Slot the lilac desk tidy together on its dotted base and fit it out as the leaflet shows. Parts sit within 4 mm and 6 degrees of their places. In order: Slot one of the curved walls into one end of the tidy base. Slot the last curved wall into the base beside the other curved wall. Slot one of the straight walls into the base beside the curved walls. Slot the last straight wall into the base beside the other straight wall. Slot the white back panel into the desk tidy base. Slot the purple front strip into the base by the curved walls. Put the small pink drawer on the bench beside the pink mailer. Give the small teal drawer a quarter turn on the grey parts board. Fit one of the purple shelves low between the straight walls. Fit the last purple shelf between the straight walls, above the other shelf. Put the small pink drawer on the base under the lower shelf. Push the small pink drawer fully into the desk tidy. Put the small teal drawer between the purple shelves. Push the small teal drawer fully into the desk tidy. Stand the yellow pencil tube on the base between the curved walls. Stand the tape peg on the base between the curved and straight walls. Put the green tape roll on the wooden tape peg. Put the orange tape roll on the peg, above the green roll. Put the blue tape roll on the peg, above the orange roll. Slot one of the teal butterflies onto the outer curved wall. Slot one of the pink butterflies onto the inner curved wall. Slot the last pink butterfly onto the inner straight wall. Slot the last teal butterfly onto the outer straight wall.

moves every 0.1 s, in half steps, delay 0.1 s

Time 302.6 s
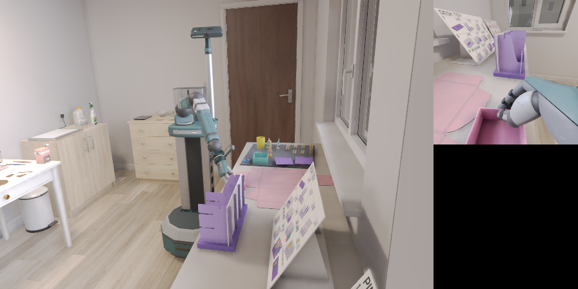C516 R514654608561577484465509407000t515540623i520550624m504556623e464556707

hold
hold
Rt503514495i499488494m500498500
Rt500502499i500498499m500499500
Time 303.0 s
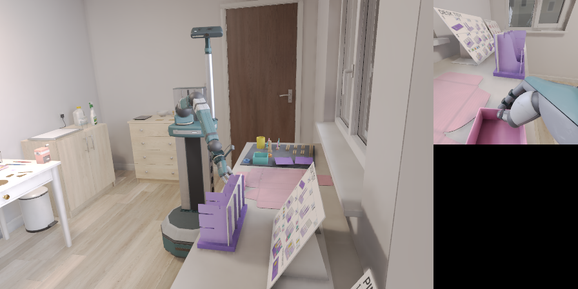C516 R514654608561577484465509407000t514540623i520550624m504556623e464556707

Rt500498500i501502500m500502500
Rt501497500i501504500m500504500
Rt501494500i500510500m500509501
Rt501493501i501511501m500511502
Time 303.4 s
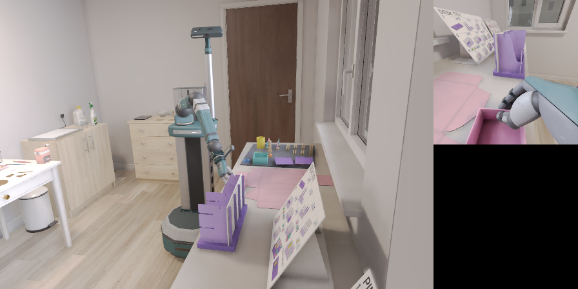C516 R514654608561577484465509407003t514537623i520553624m504557623e464557707

Rm500509502
Rm500501501
hold
Rm500497500
